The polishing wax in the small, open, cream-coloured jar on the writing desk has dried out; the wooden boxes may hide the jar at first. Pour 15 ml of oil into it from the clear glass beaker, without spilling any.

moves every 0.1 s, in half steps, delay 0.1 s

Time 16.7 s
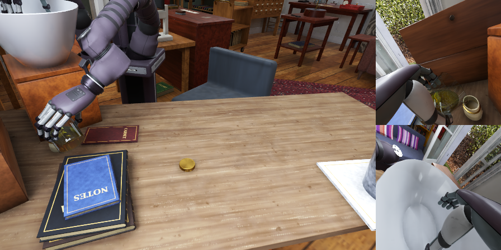C534 R373532456500600500482500402114t515476637i521609641m504609641r487610636l472611618e332473565 L406597389462592497552524582075t515502640i521413640m504411641r486413636l472415620e452516493

L484502510490500488500
L491496509490500488500
L493494507491500491500
L495492505493500491500
L497492504495500493500
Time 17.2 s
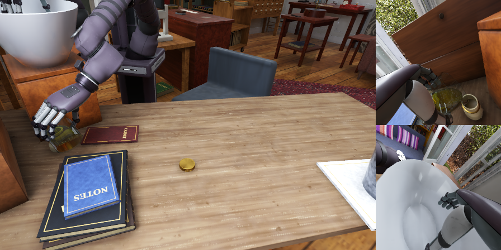C534 R373532456500600500482500402114t515476637i521609641m504609641r487610636l472611618e332473565 L404597390469595491554525580075t515502640i521413640m504411641r486413636l472415620e450512495

L497492504495500495500
hold
L500496502498500498500
hold
hold
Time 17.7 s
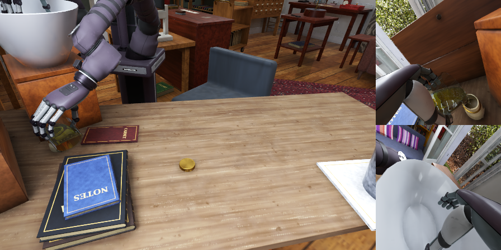C534 R373532456500600500482500402114t515476637i521609641m504609641r487610636l472611618e332473565 L404597390471595489555526580075t515502640i521413640m504411641r486413636l472415620e449511495

hold
hold
hold
hold
hold
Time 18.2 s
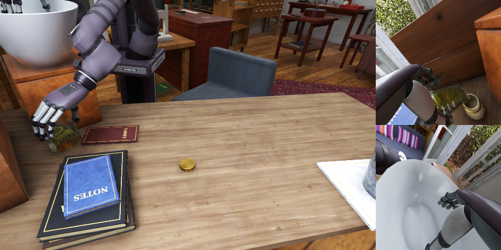C534 R373532456500600500482500402114t515476637i521609641m504609641r487610636l472611618e332473565 L404597390471595489555526580075t515502640i521413640m504411641r486413636l472415620e449511495

hold
hold
hold
L499496504498500500500
L499496504498500498500
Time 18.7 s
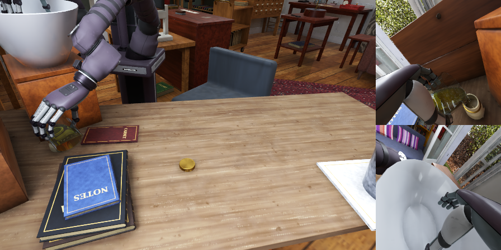C534 R373532456500600500482500402114t515476637i521609641m504609641r487610636l472611618e332473565 L404597390471595489555526580075t515502640i521413640m504411641r486413636l472415620e449511495

L499494504496500497500
hold
L500494502496500497500
Lm500509499r501506500
hold
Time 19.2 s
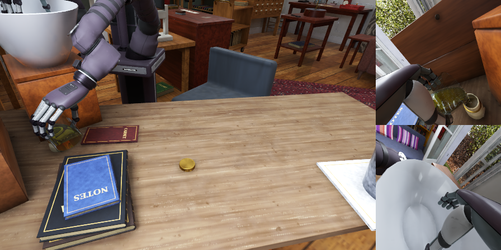C534 R373532456500600500482500402114t515476637i521609641m504609641r487610636l472611618e332473565 L404597390473595487555526579075t515502640i521413640m504411641r487413636l472415620e449510496

hold
hold
hold
hold
hold
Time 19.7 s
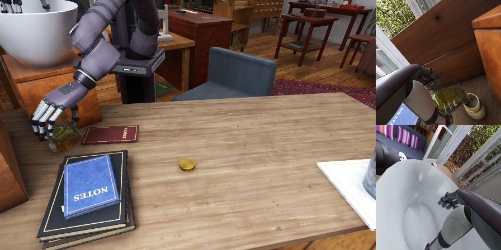C534 R373532456500600500482500402114t515476637i521609641m504609641r487610636l472611618e332473565 L404596390473595487555526579075t515502640i521412641m504411641r487413636l472415620e449510496

hold
hold
hold
hold
hold
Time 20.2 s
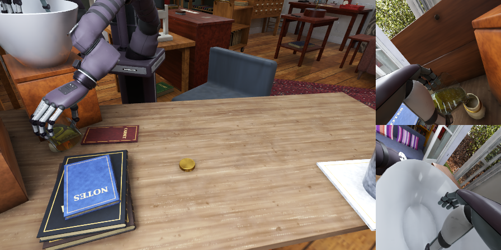C534 R373532456500600500482500402114t515476637i521609641m504609641r487610636l472611618e332473565 L404596390473595487555526579075t515502640i521412641m504411641r487413636l472415620e449510496

hold
hold
hold
L502498502504500503500
L502498500505500505500
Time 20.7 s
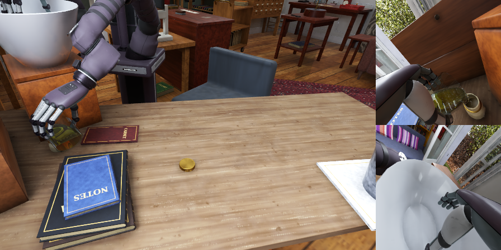C534 R373532456500600500482500402114t515476637i521609641m504609641r487610636l472611618e332473565 L404596390473595488555526579075t515502640i521412641m504411641r487413636l472415620e449510496

L504498499509500509500
L504498499510500514500
L507494497516500518500
L509490495519500523500
L513484496521500525500
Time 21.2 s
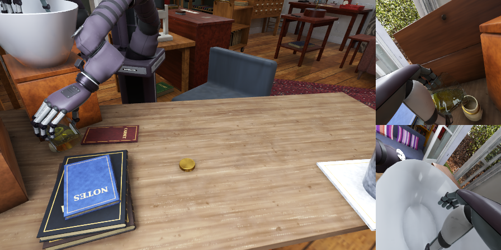C534 R373532456500600500482500402114t515476637i521609641m504609641r487610636l472611618e332473565 L404596390463593496552524582075t515502640i521412641m504411641r487412636l472415620e451515493

L516480498522500527500
L526476500524500530500
L540476506526500532500
L557474512528500532500
L572474518530500533500
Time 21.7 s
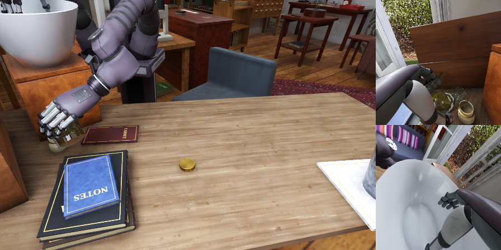C534 R373532456500600500482500402114t515476637i521609641m504609641r487610636l472611618e332473565 L410592391444582512548520586075t515502640i521412640m504411641r487412636l472415620e458523490

L581474524529500535500
L587478525527498534500
L592480521523494534500
L599486514520488529500
L606492505516480527500
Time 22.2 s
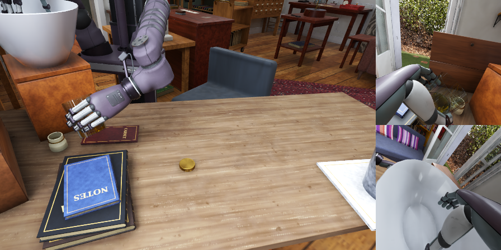C534 R374532456500600500482500402114t515476637i521609641m504609641r487610636l472611618e332473565 L427587395425562524541514590075t515502640i521412640m504411641r487412636l472415620e471530490

L615496498513472524500e561516515
L620500491507464523500
L625504488505460521500t502466497r501506499
L625506486503456519500
L625506486503456519500
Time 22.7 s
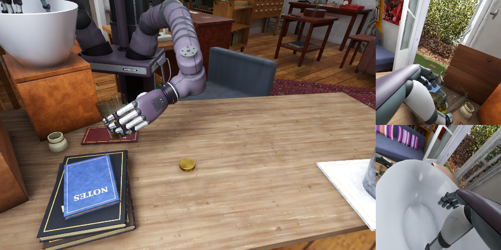C534 R374532456500600500482500402114t515476637i521609641m504609641r487610636l472611618e332473565 L452587392412548507515513598075t516502640i521412640m504411641r487413636l472415620e485532494

L623506485503456519500
L623506485503456519500
L623506485503456519500
L623506485503456519500
L623506485503458519500
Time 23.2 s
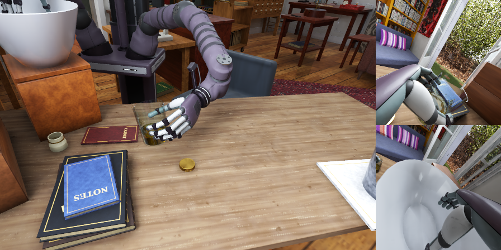C534 R374532456500600500482500402114t515476637i521609641m504609641r487610636l472611618e332473565 L478588387409535479481510598075t516502640i521412640m504411641r487413636l472415620e497534500

L621506485503456519500
L621506485503456519500
L619508485504456517500
L621512485502456514500
L621518485502454512500
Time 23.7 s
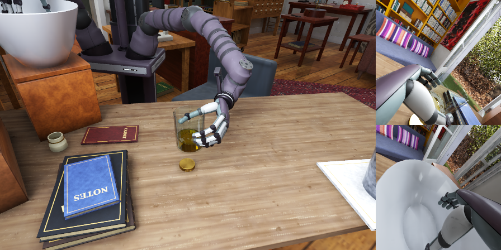C534 R374532456500600500482500402114t515476637i521609641m504609641r487610636l472611618e332473565 L505590382416525451451504587075t516502640i521412640m504411641r487413636l472415620e504539505

L624526483501454508500
L622534483501454504500
L609542483500458502500
L593550485498462502500
L568556490497472504500
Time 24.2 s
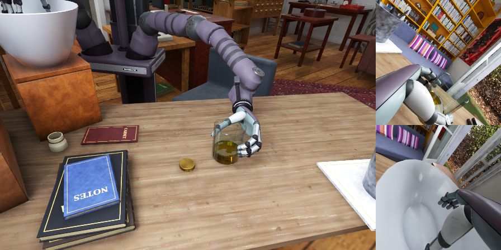C534 R374532456500600500482500402114t515476637i521609641m504609641r487610636l472611618e332473565 L530598377434522428426501567075t516502640i521412640m504411641r487413636l472415620e508550506

L546558492497480504500
L523550495
L508542497498494502500
L500526500
L498516502
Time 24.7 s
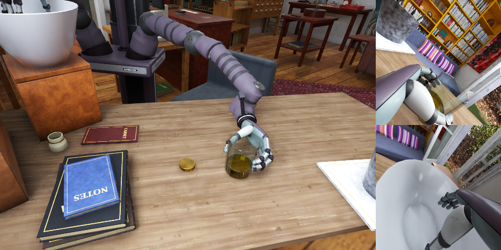C534 R374532456500600500482500402114t515476637i521609641m504609641r487610636l472611618e332473565 L537608376440520422421500561075t516502640i521412640m504411641r487413636l472415620e506563504

hold
hold
hold
Lt500474499i499516499m500507499r500505500
Lt500491500i500505500m500502500r500502500
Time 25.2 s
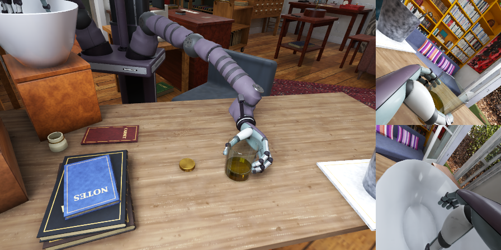C534 R374532456500600500482500402114t515476637i521609641m504609641r487610636l472611618e332473565 L537609375441519422420500561075t516502640i521412641m504411641r488413636l472415620e505564504

Lt500501500i500499500m500499500r500499500l500499500
Lt500503500i500497500m500497500r500497500l500496500
Lt500504500i500495500m500495500r500495500l500494500
Lt500511500i500490500m500490500r500490500l500489500
Li500494500m500495500r500493500
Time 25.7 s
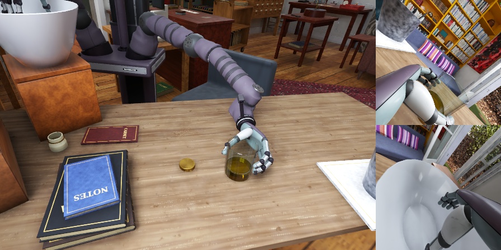C534 R374532456500600500482500402114t515476637i521609641m504609641r487610636l472611618e332473565 L537609375441519422420500560090t516510640i521405641m504404641r487406636l472407621e505564504

Lt499505500
Lt499505500i500494500m500495500r500493500l500491500
L501496508t500509498i500488500m500488500r500488500l500486497
L508496515l500490497
L518494529t500504498
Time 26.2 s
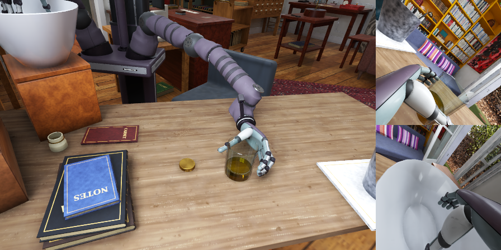C534 R374532456500600500482500402114t515476637i521609641m504609641r487610636l472611618e332473565 L538609376441519422420500560114t515523638i521391641m504391641r487391636l472390618e506563505

L527492540
L537488552
L544482563t500501500
L549474570
L550464572e537448540
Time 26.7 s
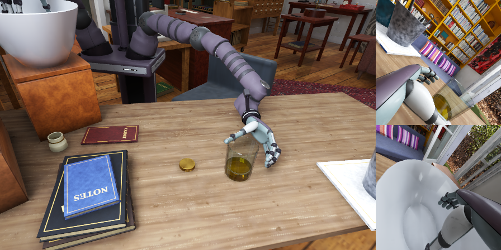C534 R374532456500600500482500402114t515476637i521609641m504609641r487610636l472611618e332473565 L545607387441519422420500560114t515525637i521390641m504390641r487390636l472389618e514556512

L549454568e529446537
L546452563e523448534
L533458549
L525468536
L511480520
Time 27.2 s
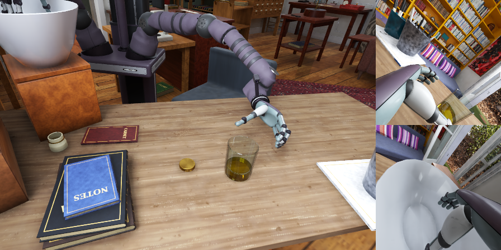C534 R374532456500600500482500402114t515476637i521609641m504609641r487610636l472611618e332473565 L554599398441519422420500560114t515525637i521390641m504390641r487390636l472389618e519546519

hold
hold
hold
hold
hold
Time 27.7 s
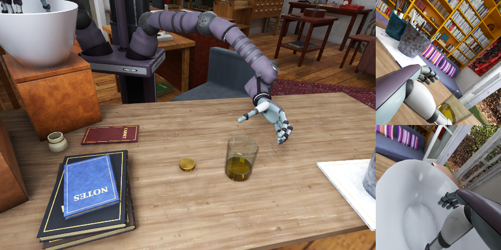C534 R374532456500600500482500402114t515476637i521609641m504609641r487610636l472611618e332473565 L555598399441519422420500560114t515525637i521390641m504390641r487390636l472389618e519545520

hold
hold
hold
hold
hold
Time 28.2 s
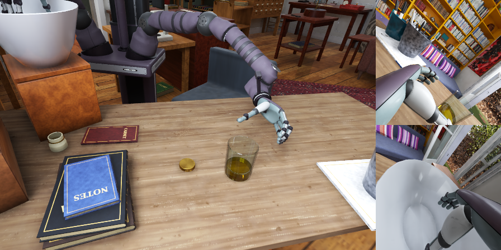C534 R374532456500600500482500402114t515476637i521609641m504609641r487610636l472611618e332473565 L555598399441519422420500560114t515525637i521390641m504390641r487390636l472389618e519545520

hold
hold
hold
hold
hold
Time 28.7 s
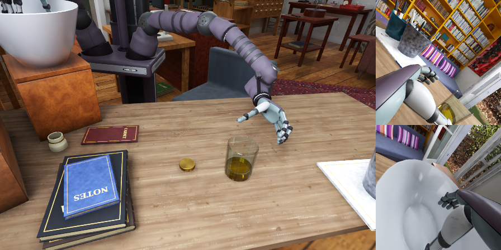C534 R374532456500600500482500402114t515476637i521609641m504609641r487610636l472611618e332473565 L555598399441519422420500560114t515525637i521390641m504390641r487390636l472389618e519545520

hold
hold
hold
hold
hold
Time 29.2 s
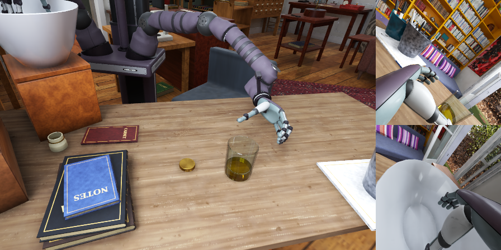C534 R374532456500600500482500402114t515476637i521609641m504609641r487610636l472611618e332473565 L555598399441519422420500560114t515525637i521390641m504390641r487390636l472389618e519545520

done
